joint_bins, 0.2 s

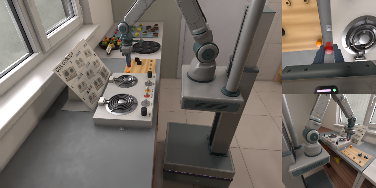R joints -9 22 -15 115 8 43 -14, 501 -27 120, 0 0 -100, -6 100 0, 22. Torso joints 484. Base. Camera 214 989 668, 17 -78 -60, -98 -18 -4

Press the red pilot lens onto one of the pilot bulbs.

108 114 130 145 123 124 153 43 128 128 128 128
